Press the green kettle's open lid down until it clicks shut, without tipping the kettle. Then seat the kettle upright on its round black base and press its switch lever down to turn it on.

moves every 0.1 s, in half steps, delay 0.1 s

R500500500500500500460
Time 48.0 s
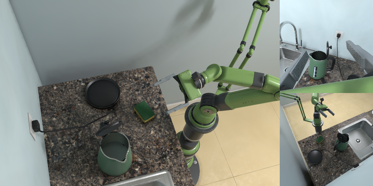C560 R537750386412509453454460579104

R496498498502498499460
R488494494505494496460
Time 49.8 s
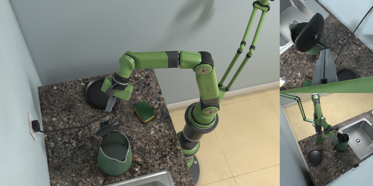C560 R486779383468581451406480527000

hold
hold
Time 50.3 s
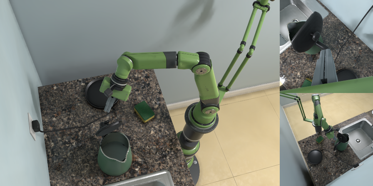C560 R485779383469582452406481527000

R534506462
R539506450
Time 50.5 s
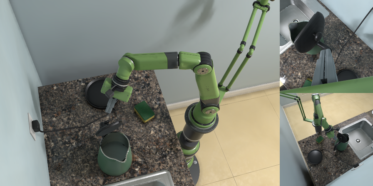C560 R487779382469582452406480528000

R541506439
R538510436
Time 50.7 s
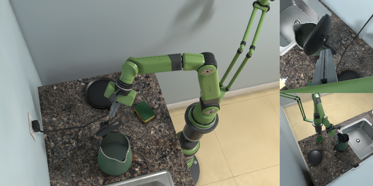C560 R491780377469582452406480528000

R538522433
R538536433
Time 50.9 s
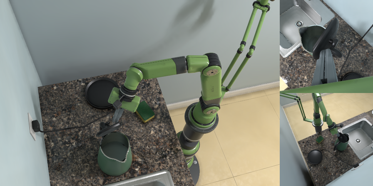C560 R495781371469582452406480528000

R535552438
R528560449
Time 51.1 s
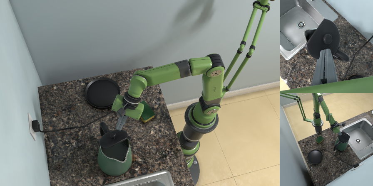C560 R498784364469582452406480528000

R519554466
R510540481
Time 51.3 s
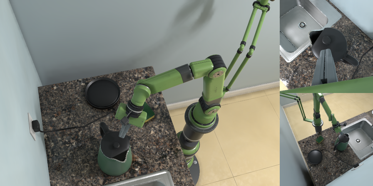C560 R501790359469582452406480527000

R505520491
hold
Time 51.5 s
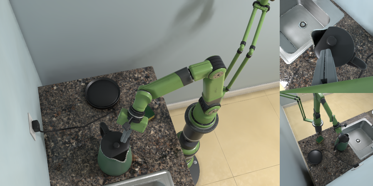C560 R503794357469582452406480528000

R500500500
hold
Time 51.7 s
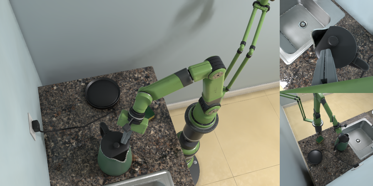C560 R503795356469582452406480527000

hold
R500502500
R500508500
R500512500
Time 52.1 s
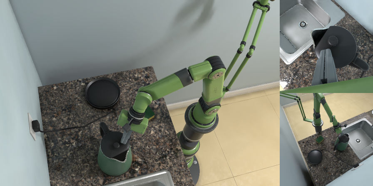C560 R503795356469582452406480527000

R500512500
R500512500
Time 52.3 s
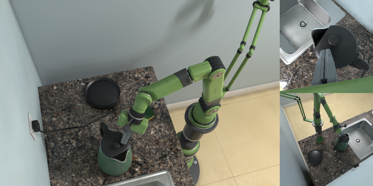C560 R503796356469582452406481527000

R501516502
R500500500
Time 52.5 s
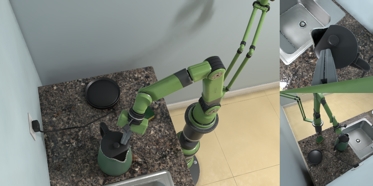C560 R503797356469582452406480528000

hold
hold
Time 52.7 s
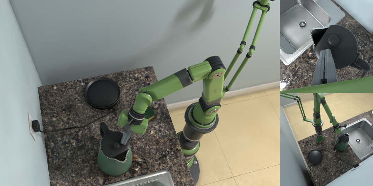C560 R503797356469582452406480528000

hold
hold
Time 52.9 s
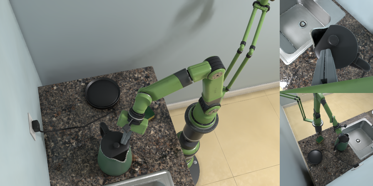C560 R503797356469582452406481527000

hold
R507492505493506501500
R514480511484512500500
R523466522472522497500
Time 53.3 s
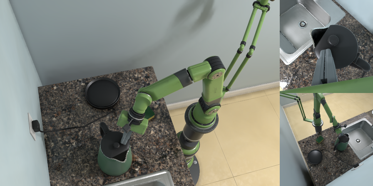C560 R503796357469581451406481529000

R528458531461530496540
R521468542452536495540
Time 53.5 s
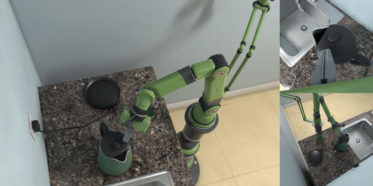C560 R505793358466577447408484536000

R511488548449538495540
R496512555448540496540
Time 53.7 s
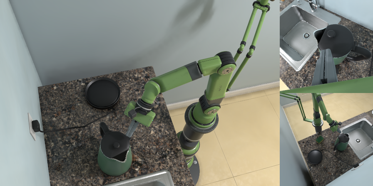C560 R508790362460569440413492548002

R487528557448540496540
R479536560448540496540
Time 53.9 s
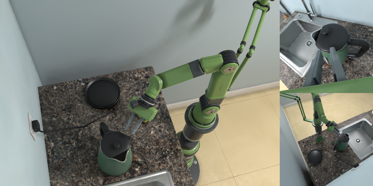C560 R508790367453559434420504560027

R475538559448540496532
R467540555448540496500
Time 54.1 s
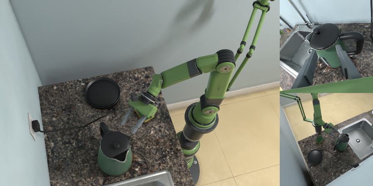C560 R506794373445548431429517568056

R459546548448540496500
R447556540449540495500
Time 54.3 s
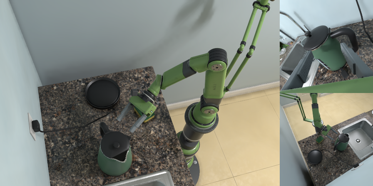C560 R503798378437536432439530573073

R440562531451540496500
R435566524452538495500
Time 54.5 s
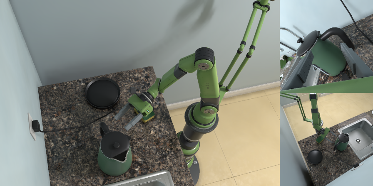C560 R499803383428526435449544574073

R438562522455536495500
R453548518466528496500
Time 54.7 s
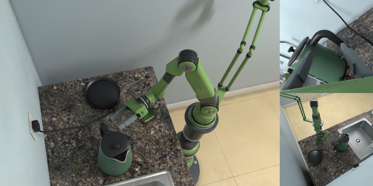C560 R492809385421517441460557571073

R469532512477520498500
R485516507487510500500
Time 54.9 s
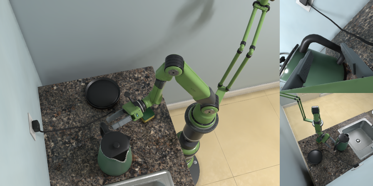C560 R487814387415511448468567567073

R494506502
hold
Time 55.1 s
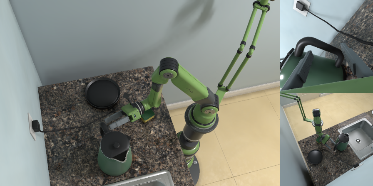C560 R485816388413509451471570565073

hold
hold
hold
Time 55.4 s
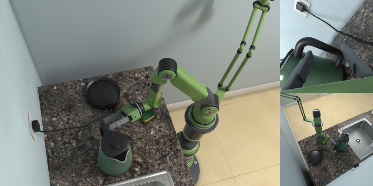C560 R485817388413509451471570565073

R493500495
R484500490
R471500480
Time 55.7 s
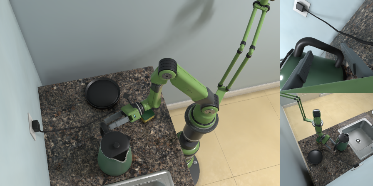C560 R485816387413508451471570565073

R461500475
R456498471
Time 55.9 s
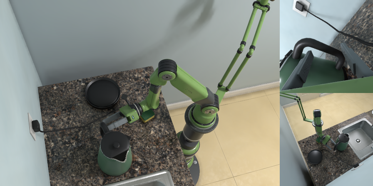C560 R482817386413508451471570565073

R459496474
R467494478
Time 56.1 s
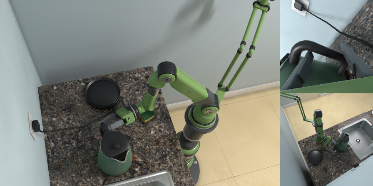C560 R478816383413508451471570565073

R473490483500500500490
R481490487
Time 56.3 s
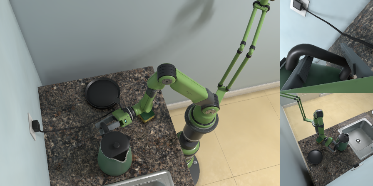C560 R474816381413508451471571564073

R488490492
hold
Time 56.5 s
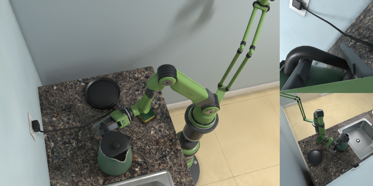C560 R473815379413509451471570565072

R496492498
hold
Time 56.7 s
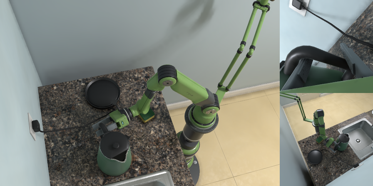C560 R472815378413509451470570565072

hold
R500496503499502498488
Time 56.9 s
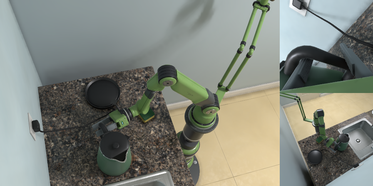C560 R472815378413509451470570565066

hold
hold
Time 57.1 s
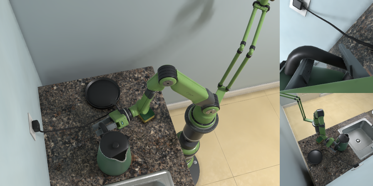C560 R471814379413509452470570566059

hold
R502494499
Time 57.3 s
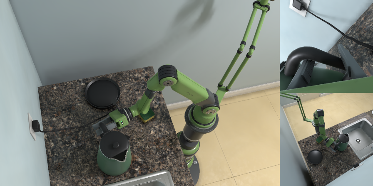C560 R471814379413509452471569566058

R502488499496500498494
R502476499
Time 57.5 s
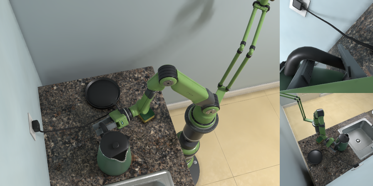C560 R471814379413509452470569566058

R500460500
R500448500
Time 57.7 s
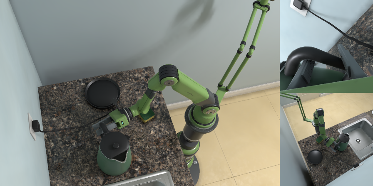C560 R472813378413509452470568567058

R500444500
R501448502488500494500
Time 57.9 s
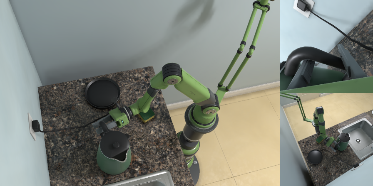C560 R471809378413509452470567568058

R501460502
R501476502
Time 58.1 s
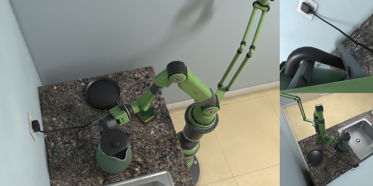C560 R472804378413509452470568567058

hold
R500494500
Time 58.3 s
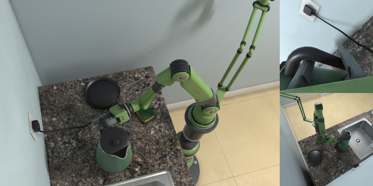C560 R472802379413509452470568567058

R500496500488500494500
hold
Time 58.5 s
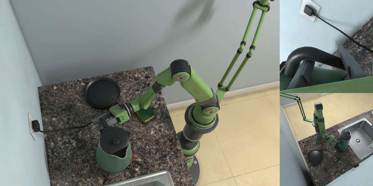C560 R472802379413509452470568567058

R500496500487500493500
hold
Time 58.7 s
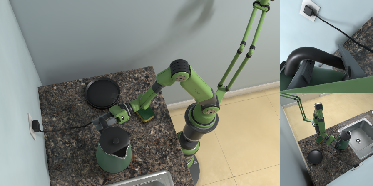C560 R472802379413509452470569566058

hold
R501492502491500495500
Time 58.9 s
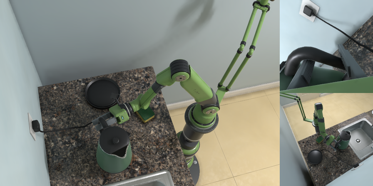C560 R471802379413509451471570565058

R503490503
R502482509491502495500
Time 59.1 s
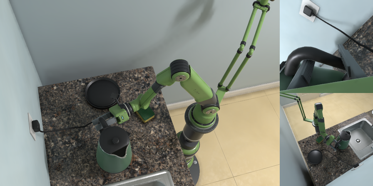C560 R471802379413509451471570565058

R501474517491504495500
R501460530491508495500
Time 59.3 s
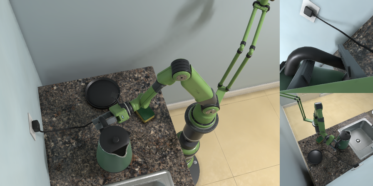C560 R472801379413509452471570565058

R502450540491510495500
R501442556489514496500
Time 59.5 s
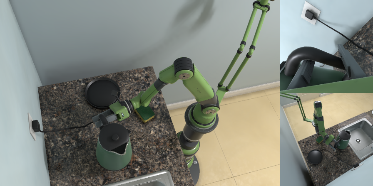C560 R472798382412509453473570566058

R501442568489516496500
R502444586489520496500
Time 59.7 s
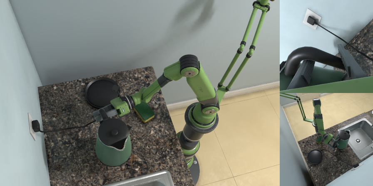C560 R472793386410510457475570567058

R503450596492522496500
R503458608492526496500
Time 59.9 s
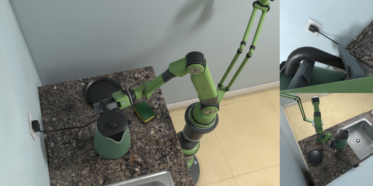C560 R472788394408510463480570568058

R504470616490528498500
R504480623490530498500
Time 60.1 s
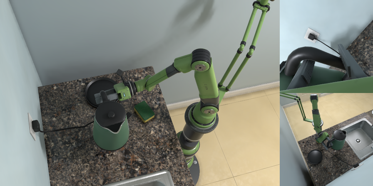C560 R472784405405510470486570570058

R504490628490532498500
R505494633490532498500
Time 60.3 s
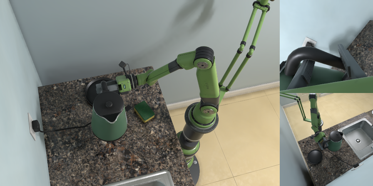C560 R472782416403510480492570571058

R507498633489532499500
R506506629490530498500
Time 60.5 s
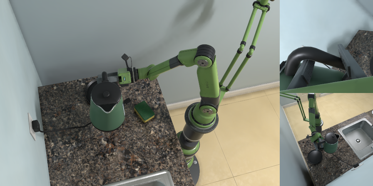C560 R472782429401511490500569572058

R507514623490530498500
R505528614489528499500
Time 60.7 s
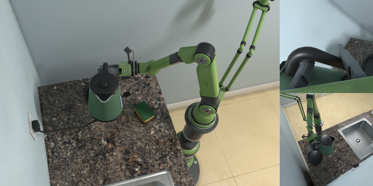C560 R473782442401511500508569572058

R508542605490526500500
R505558591490522500500
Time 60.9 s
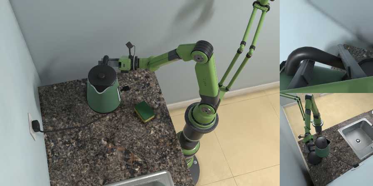C560 R473785453401512510515569571058

R505566579490518500500
R505568563488516502500
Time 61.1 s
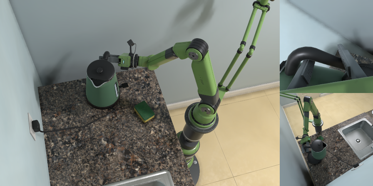C560 R474790463402512517521568570058

R504564553490512503500
R503552536491510502500
